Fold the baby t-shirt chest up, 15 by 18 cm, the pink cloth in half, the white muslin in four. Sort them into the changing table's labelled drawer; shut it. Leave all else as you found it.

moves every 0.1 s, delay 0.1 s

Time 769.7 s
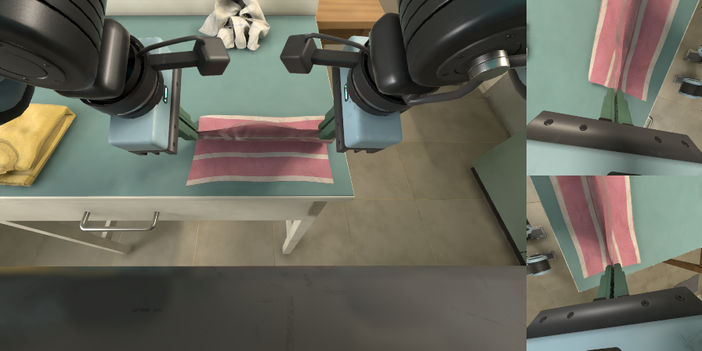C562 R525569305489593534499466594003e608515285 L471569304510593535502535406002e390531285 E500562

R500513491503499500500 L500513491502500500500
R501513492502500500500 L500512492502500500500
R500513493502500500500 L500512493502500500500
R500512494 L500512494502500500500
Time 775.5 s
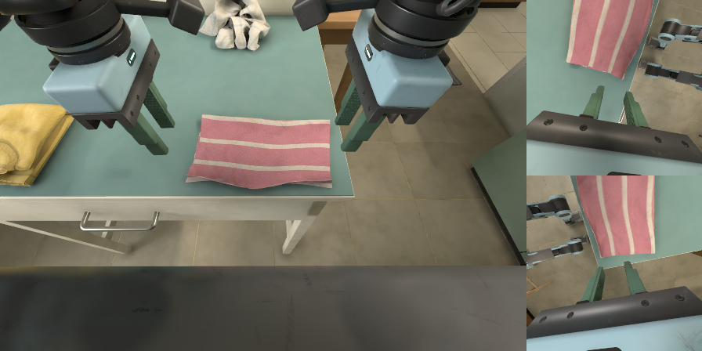C562 R530561299495600500498500600036e607513284 L465561298505600500502500400036e390529284 E500562

B505503500
B513510500
B521517501
B529524501
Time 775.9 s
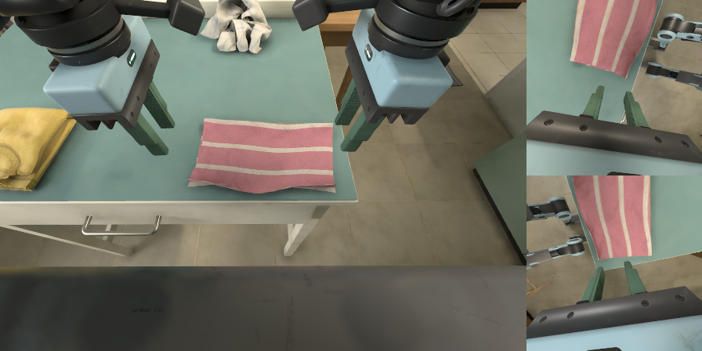C562 R530561299495600500498500600036e608513284 L465561298505600500502500400036e390529283 E500562

L499501501 B535528501
B539531501
B541533502
B541533501
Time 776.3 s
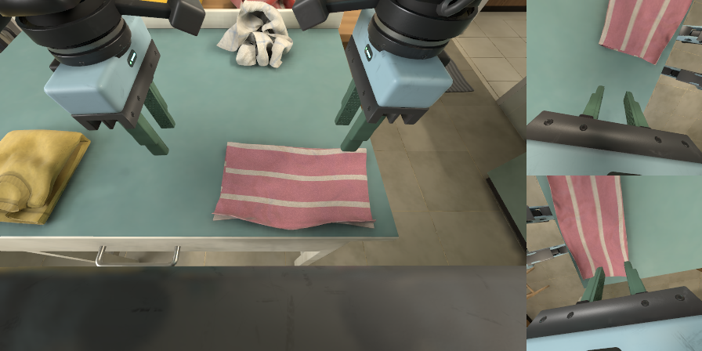C562 R530561299495600500498500600036e609513282 L465561298505600500502500400036e392529282 E500562

B539531501
B535528501
B529524501
B521517501
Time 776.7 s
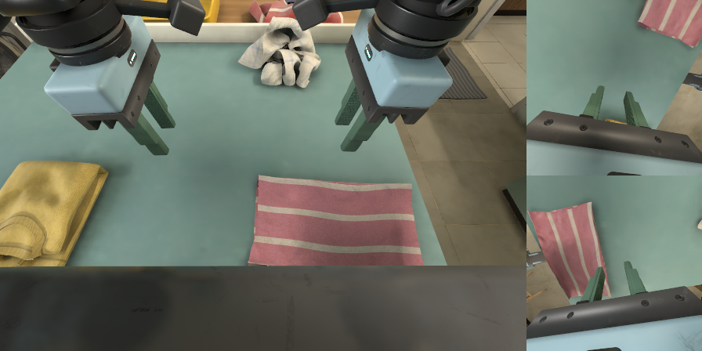C562 R530561299495600500498500600036e609513282 L465561297505600500502500400036e391528282 E500562

B513510501
hold
hold
hold
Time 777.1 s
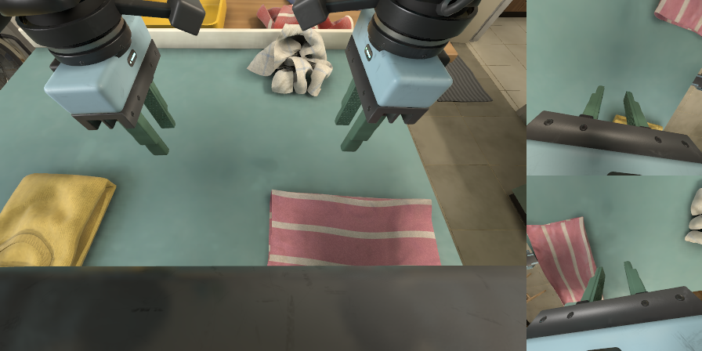C562 R530562299495600499498500600036e607513284 L465561297505600500502500400036e390529284 E500562

hold
hold
hold
hold
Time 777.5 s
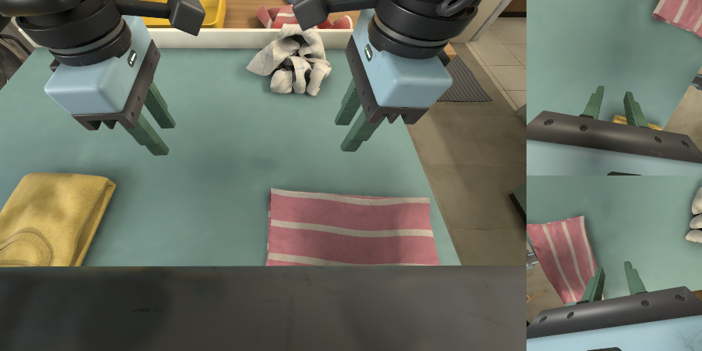C562 R530561299495600500498500600036e607513284 L465561298505600500502500400036e390529284 E500562

E501498
E501482
E500459
E500444
E500450
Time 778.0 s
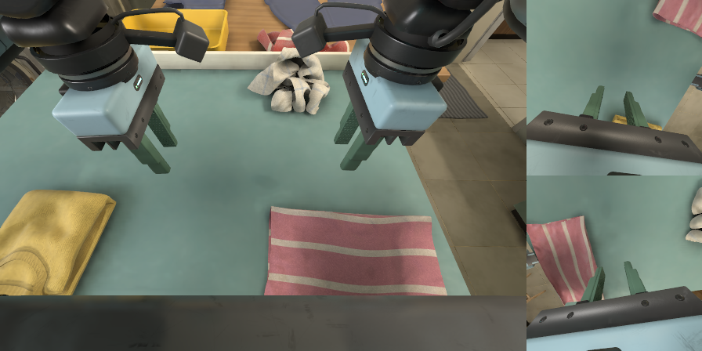C557 R530563297495600500499500600036e608515282 L465563296505600500502500400036e390530283 E500556

hold
hold
hold
hold
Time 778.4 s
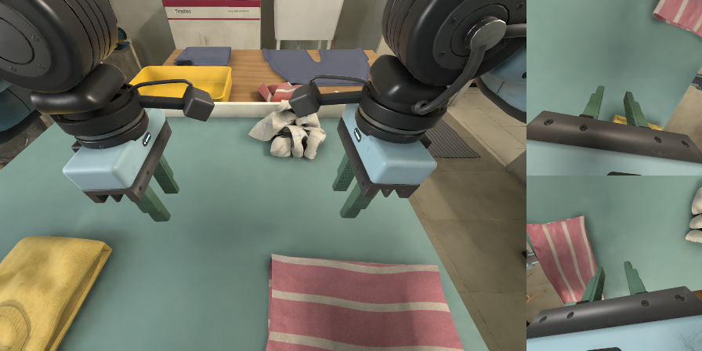C549 R530566295495600500499500600036e608517280 L465566294505600500501500400036e390533281 E500548

hold
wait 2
L500499507500496500500
L500497514501492500500
L501496518501490500500
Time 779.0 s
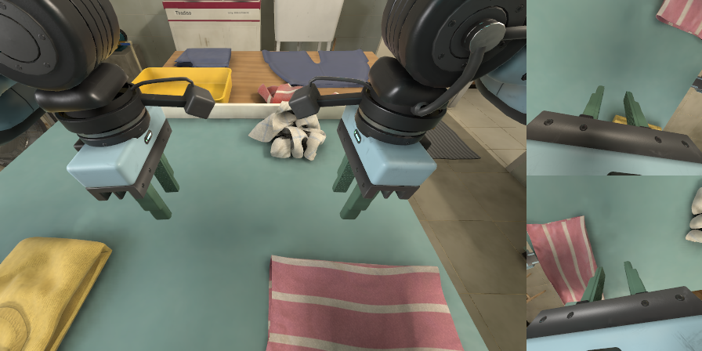C548 R530566295495600500499500600036e608517281 L465565297505600500506500400036e390533281 E500548

L502496519501489499500
L502497520501488499500
L502497521501487499500
L503497523501486500500
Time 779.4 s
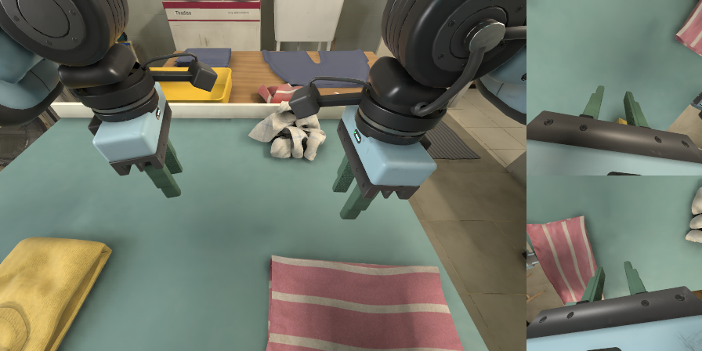C548 R530566295495600500499500600036e608517280 L466564305506600503523501403036e392532283 E500548

L503497524502485500500
L504497524502485499500
L505498526502484499503e510495505
L505499526501483499500e511493505
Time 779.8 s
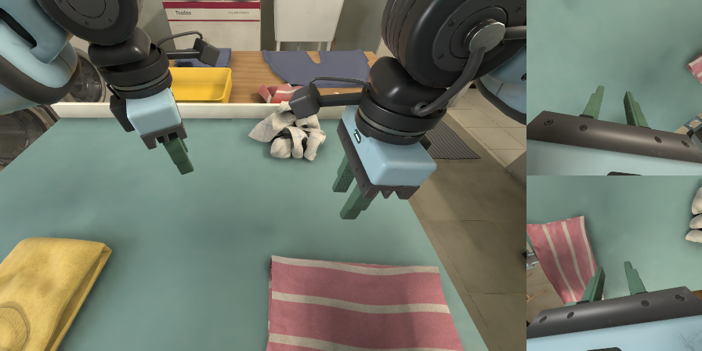C548 R530566295495600500499500600036e608517281 L467562316506600506544503410036e396531285 E500548

L506499526501483499500e513494506
L507499527502482499500e514499507
L508499527502482499500e517498508
L508499526502482499500
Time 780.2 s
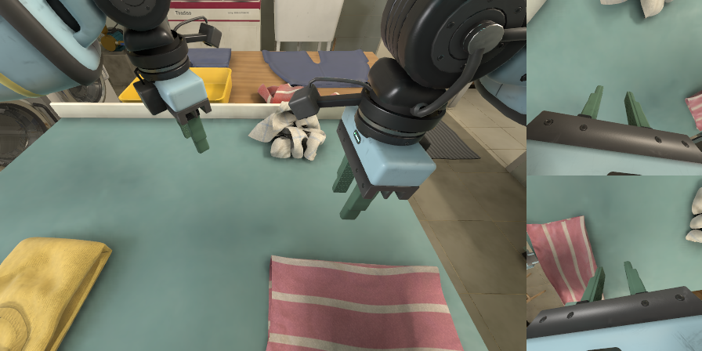C548 R530566295495600500499500600036e608517280 L471562329505599509569503428039e403529288 E500548

L509499526502482499500
L510501527502482499500
L511502527502483499503
L513503528502484498500
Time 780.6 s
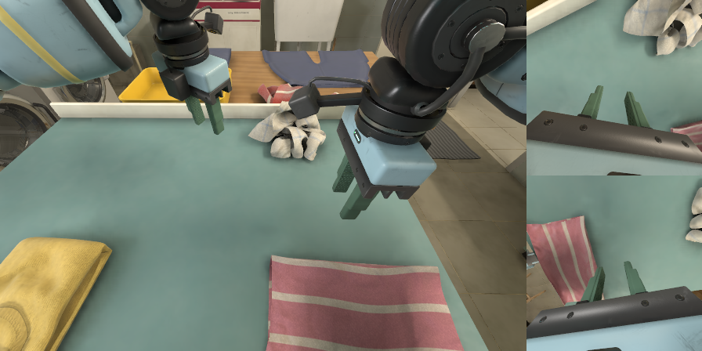C548 R530566295495600500499500600036e608517280 L474562339504599512585504447039e410528291 E500548

L516504528502485497500
L517506528502485497500
L517508527502485498500
L517509525502485498500e529499505
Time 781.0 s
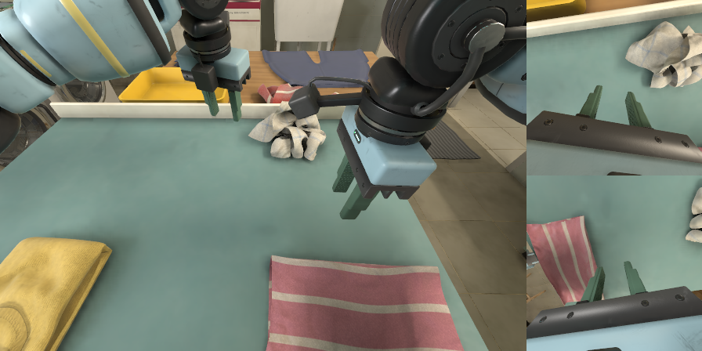C548 R530566295495600500499500600036e608517280 L481564351504599515595501468042e421529294 E500548

L517509522501486497500
L515508519502486497500
L513509515502487498500
L510510511501489499500
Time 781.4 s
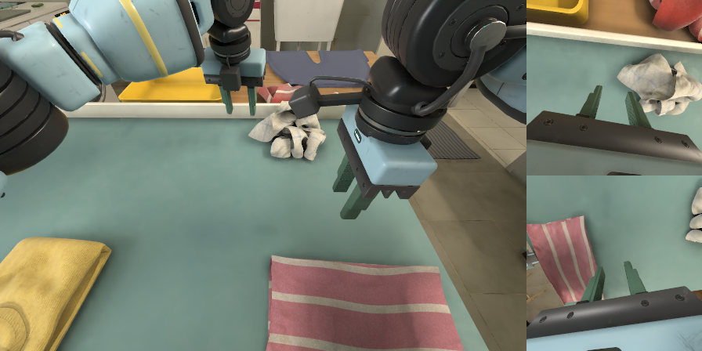C548 R530566295495600500499500600036e608517280 L488568360504598518599498490042e433529296 E500548

L509510507501492499500
L507511505501495499500
L505512504
L505512503
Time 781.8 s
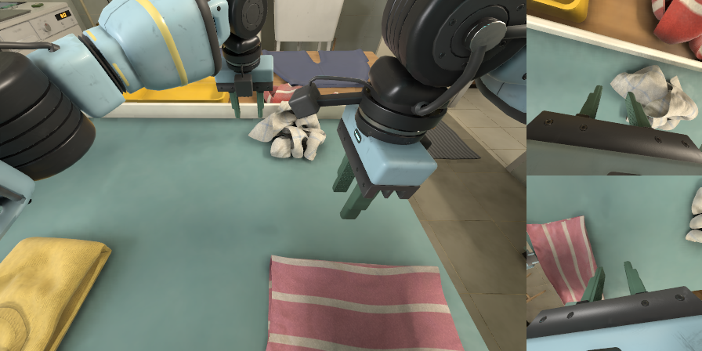C548 R530566295495600500499500600036e608517280 L491573364503598519600497500042e439531296 E500548

L505512502
L503512501
L502511501
L501506501
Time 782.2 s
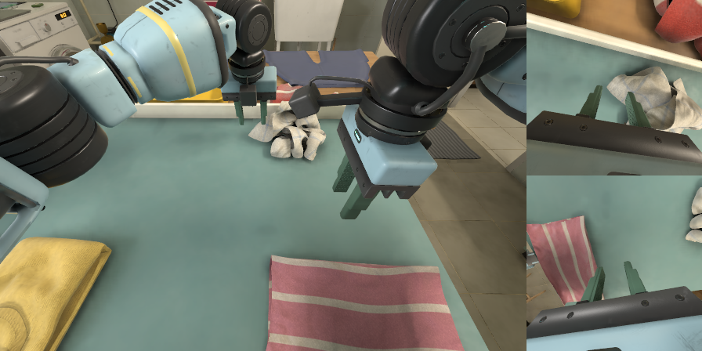C548 R530566295495600500499500600036e608517280 L493579364503598519600497500042e442535296 E500548

hold
hold
L500503500500499499500
L500505500500497499500
L500507501499496499500
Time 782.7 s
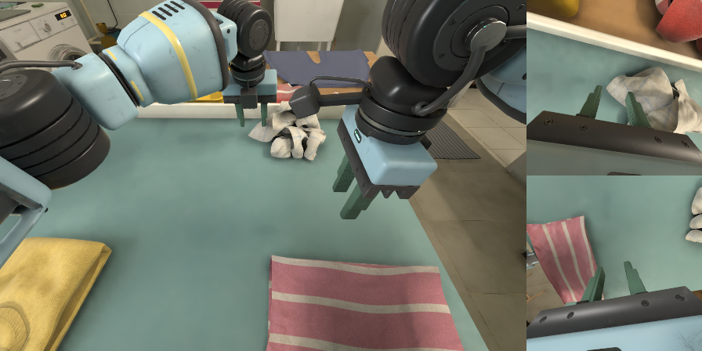C548 R530566295495600500499500600036e608517280 L493580365503598519600496501042e441535297 E500548

L501507501499496499500
L501508501499495499500
L501508500500494499500
L501509500500494499500
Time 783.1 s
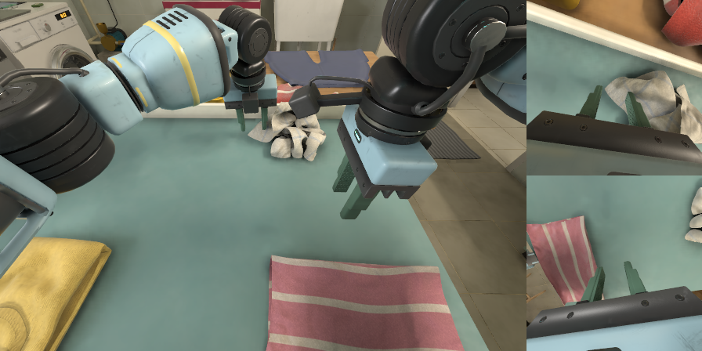C548 R530566295495600500499500600036e608517280 L493583365503598518599495509042e442538297 E500548

L500508501499495499500
L500507501499496499500
L501505501500497500500
L500503500500498500500
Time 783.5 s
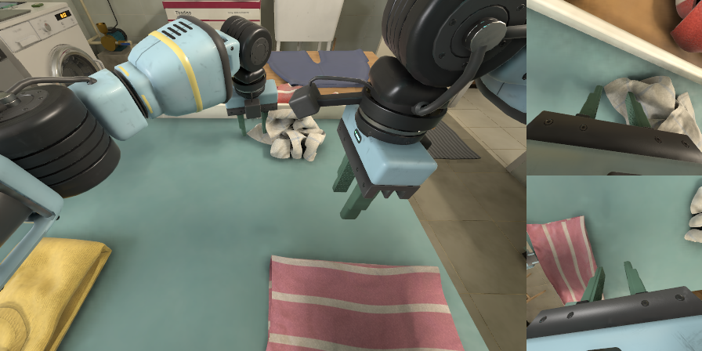C548 R530566295495600500499500600036e608517280 L493586365504598517599494516042e443539297 E500548

L500501500
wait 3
L500502500
hold
hold
L502502500500500500495
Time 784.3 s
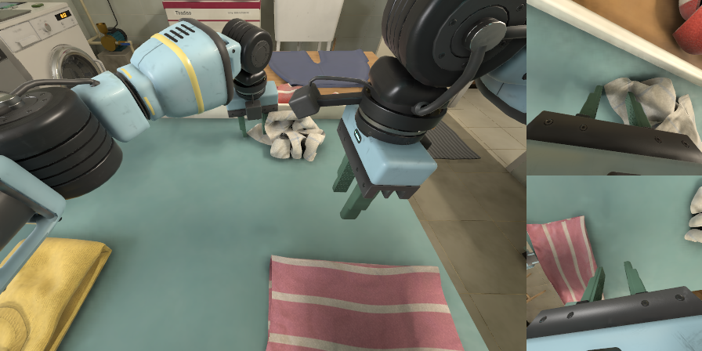C548 R530566295495600500499500600036e608517281 L493587365503598517598494517042e443539297 E500548

L504502501500500500490
L506502501
L506501501500500499495
L505501501
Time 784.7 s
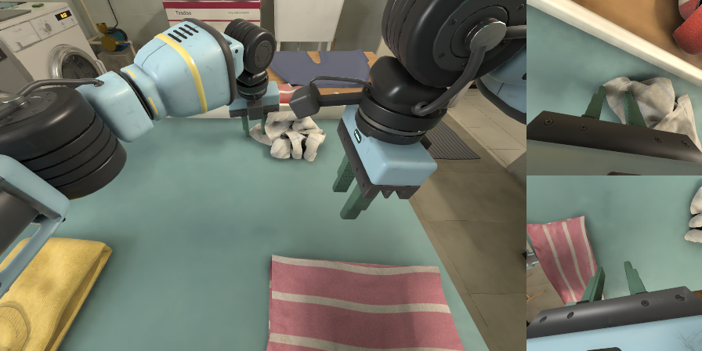C548 R530566295495600500499500600036e608517281 L494587366502598517598495518032e445539297 E500548

L504501501500501499495
L504501501
L504501501500500500495
L504501501
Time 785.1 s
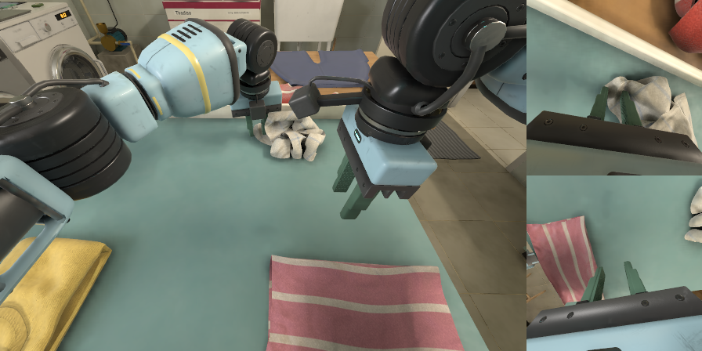C548 R530566295495600500499500600036e608517281 L496587366503598517598494517023e447539296 E500548

L504501501500500500494
L504501501
L503501501500500499494
L502501501500500500494
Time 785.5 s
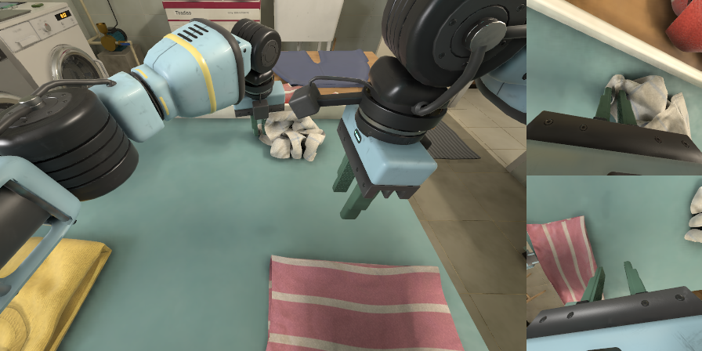C548 R530566295495600500499500600036e608517280 L497587366503599517598494517012e449539296 E500548

L501501500500500500495
L501501500
hold
hold
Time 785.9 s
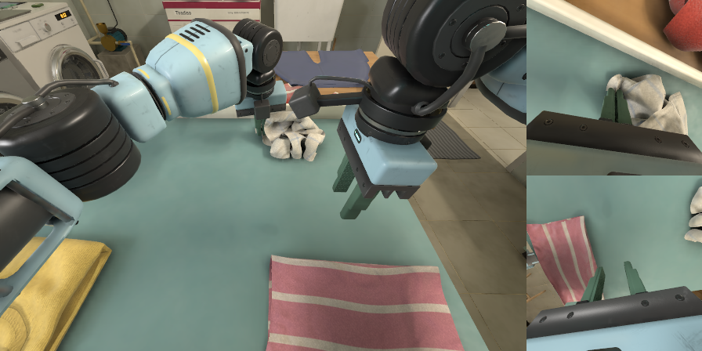C548 R530566295495600500499500600036e608517280 L498587366504598517598493517002e450539296 E500548

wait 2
L496497499501500501500e493494501
L491492498501501502500
L488488497501501502500
L489486496502501502500
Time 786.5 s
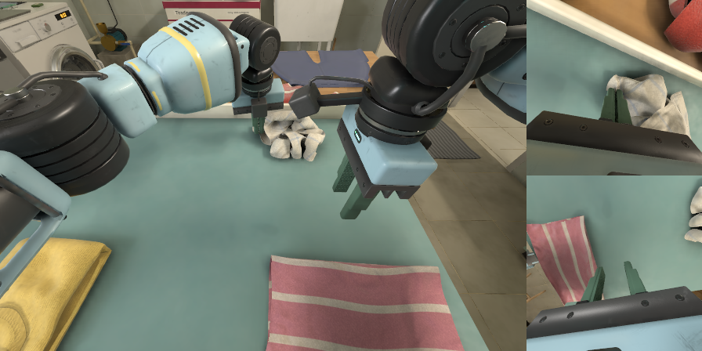C548 R530566295495600500499500600036e608517280 L496585365502598518599495516002e447537296 E500548

L489484496502501502500
L489483495502502502500
L490482494503502501500
L491480494505502500500
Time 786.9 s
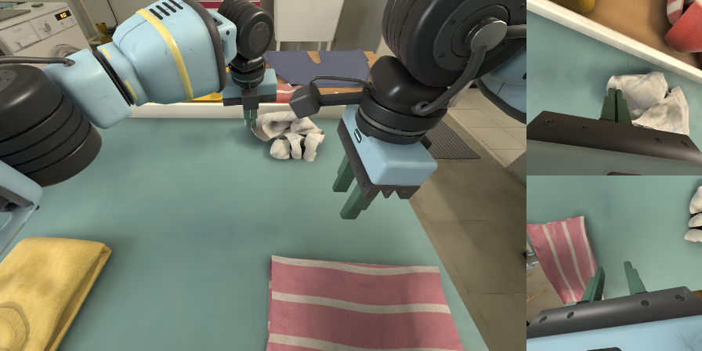C548 R530565295495600500499500600036e608517280 L491577363500597523599497513002e437533296 E500548

L491478494505502500500
L491476493505501501500
L492475492505501501500
L493475492505502501500
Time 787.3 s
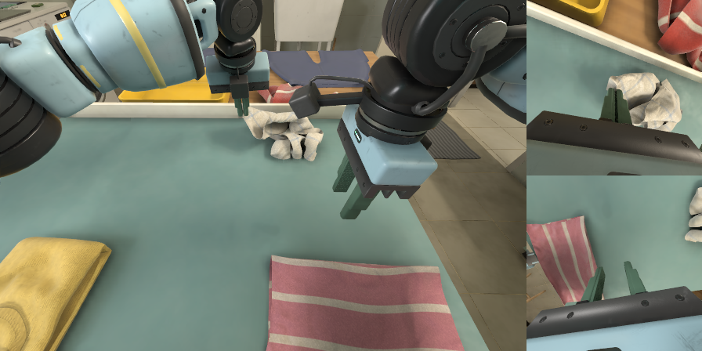C548 R530565295495600500499500600036e608517280 L487568360500595530599497511002e431530296 E500548

L493474492506502501500e484484495
L494474491506502501500
L497473491506502500500
L498474491506502501500
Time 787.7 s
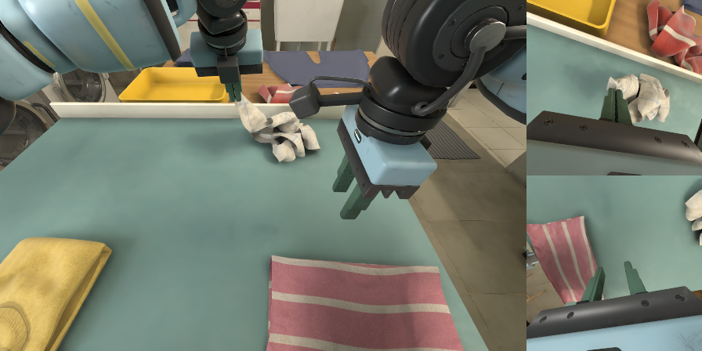C548 R530566295495600500499500600036e608517280 L484556357500592538600497508002e424524294 E500548

L498474492507502501500
L499474492508502501500
L499474492508502501500
L499474492507501501500e493484493
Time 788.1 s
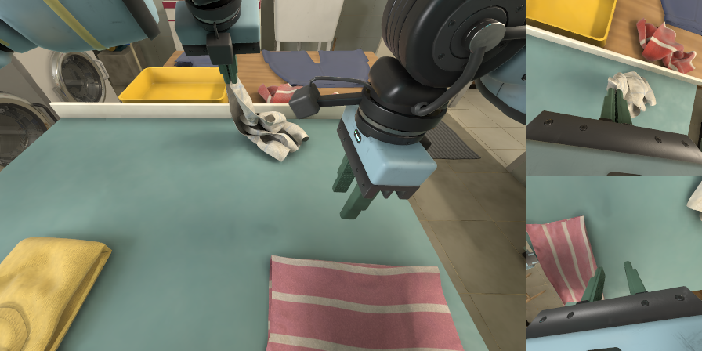C548 R530566295495600500499500600036e608517280 L484545353500587549600498505002e420519292 E500548

L500476492507501501500
L501477492507502501500
L500478493507501501500
L500479493506501501500
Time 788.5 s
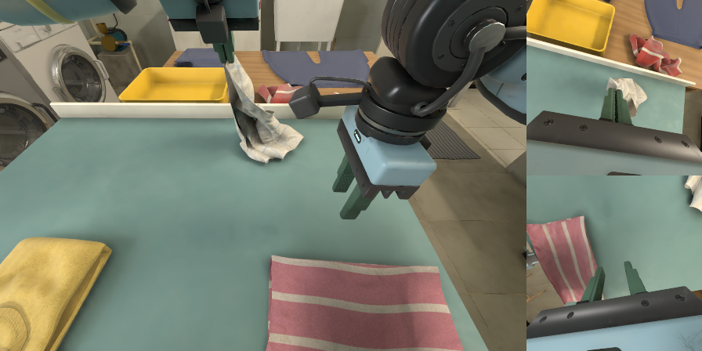C548 R530566295495600500499500600036e608517280 L484534349499582558600499502002e417513289 E500548

L501481494505501501500
L501483494505501500500
L501484494505501500500
L501486495504501501500
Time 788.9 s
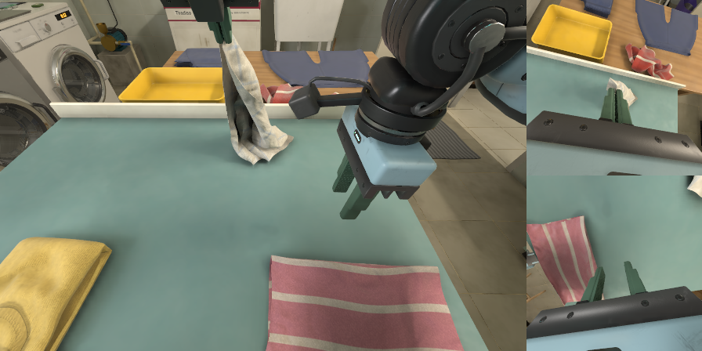C548 R530566295495600500499500600036e608517280 L484526347500576565600499501002e416509287 E500548

L501492497
L501498499501500500500
hold
hold
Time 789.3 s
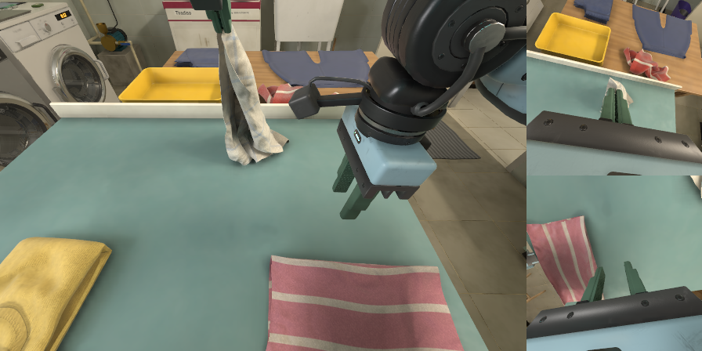C548 R530566295495600500499500600036e608517280 L484523345499574567600500501002e416508286 E500548

hold
hold
hold
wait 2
R503499504500500502500 L500497500
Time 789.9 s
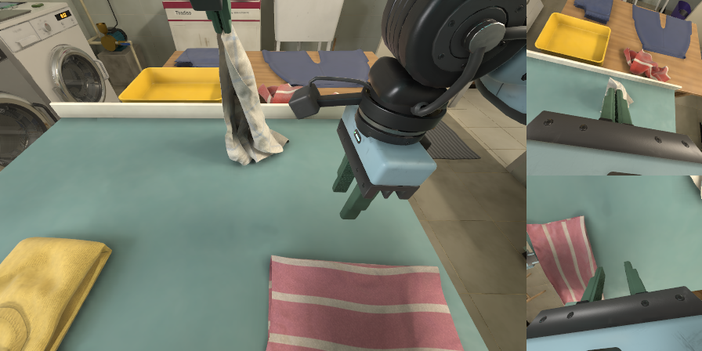C548 R530566295495600500499500600036e608517280 L484523345499574567600500501002e416508286 E500548

R505498508501500505504 L500495500501501500500
R506497510501500507500 L500493499502501500500
R506497510501500507500 L500493499503500500500
R506497512501500508500 L500492499
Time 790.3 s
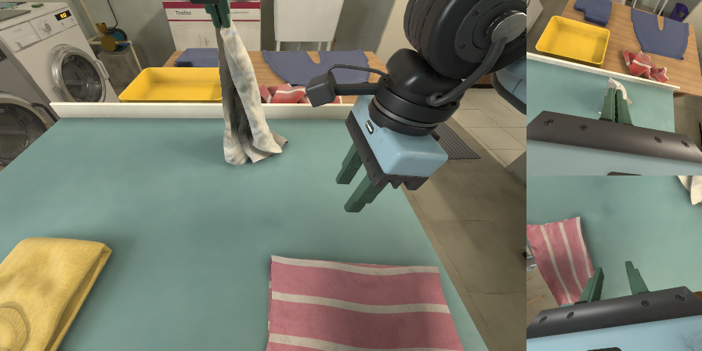C548 R532565299487599501499499600040e611519278 L484521345500573568600500500002e416507286 E500548

R507497513501500509504 L500491499502500500500e501493497
R507497514501500509500 L500491498503500500500e499492496
R506496515501500510503 L500491498503500500500
R504497516501500511500 L500489499503500500500
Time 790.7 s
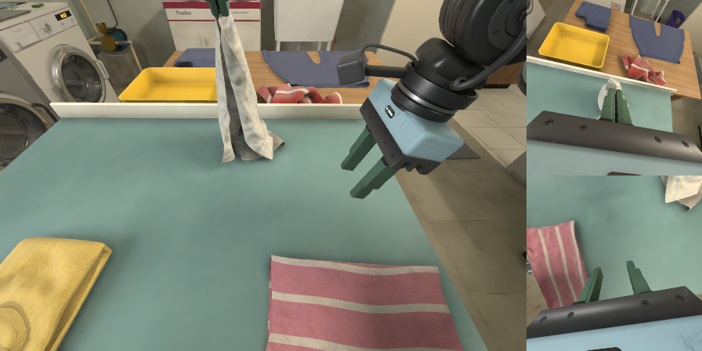C548 R535563305474597502499497600047e618524275 L484517345500570571600500501002e415505285 E500548

R504498517501500511500 L500489499502500500500
R502498517501500511500 L500489498503500500500
R499497517502500511505 L500489498503500500500
R497498518502500511500 L500489499503500500500
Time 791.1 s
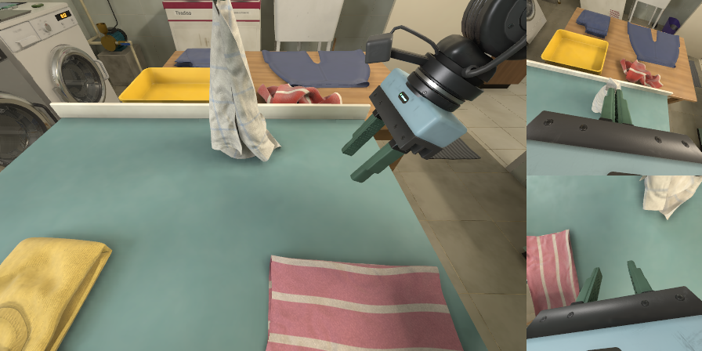C548 R536562312458591504499496600052e622529272 L484513344500567574600500501002e415503284 E500548

R495499518502499511500 L500488499503500501500
R494499518502499512500 L500488498503500501500
R494499518502499512503 L500489498503500500500
R495499518502499511500e501508500 L500489498503500500500
